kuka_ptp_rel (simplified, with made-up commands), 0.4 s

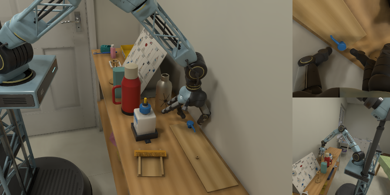R joints 25 47 21 94 -9 35 -147, 803 -84 65, 13 15 -98, -81 59 -2, 56, tips 0 -41 176, 30 123 158, 0 38 178, -30 124 157. Torso joints 495. Base. Camera 500 -932 714, 10 84 -53, 100 -9 4

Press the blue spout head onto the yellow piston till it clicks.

PTP_REL {A1 -0.21, A2 1.54, A3 -0.18, A4 -0.08, A5 -0.63, A6 -1.32, A7 -0.18}
GRIP(41.2)
SET_thumb({thumb_x 0.0, thumb_y 6.0, thumb_z 0.1})
SET_middle({middle_x 0.0, middle_y -6.5, middle_z 0.0})
